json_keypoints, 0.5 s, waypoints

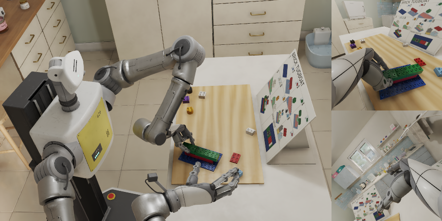R 634 -179 342, 23 96 -14, 97 -21 15, 104, tips 9 -10 133, 25 112 135, 7 113 135, -11 113 131. L 458 127 57, 54 -9 -84, -17 -99 -1, 14, tips 15 -29 134, 18 -70 135, 7 -49 68, -11 -46 60. Camera 791 -843 1216, -29 68 -68, 95 29 -11
{"right": {"points": [606.2, -294.5, 358.8, 574.6, -165.7, 333.4, 694.0, -192.2, 351.6], "thumb": [8.8, -10.0, 133.1], "index": [24.9, 112.3, 134.9], "middle": [6.5, 112.7, 135.3], "ring": [-11.4, 113.1, 131.3]}, "left": {"points": [393.0, 137.5, 157.4, 454.8, 110.3, 56.7, 460.5, 143.8, 56.9], "thumb": [15.1, -29.2, 133.7], "index": [18.4, -70.0, 135.2], "middle": [7.1, -48.7, 67.5], "ring": [-10.8, -46.4, 60.0]}}

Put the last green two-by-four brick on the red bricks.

{"right": {"points": [605.9, -294.4, 359.0, 574.3, -165.6, 333.5, 693.8, -192.1, 351.8]}, "left": {"points": [391.6, 136.4, 142.8, 454.5, 116.2, 42.1, 457.8, 136.0, 42.2], "thumb": [18.1, -63.5, 120.6], "index": [22.5, -36.2, 120.2], "ring": [-10.7, -45.6, 60.2]}}
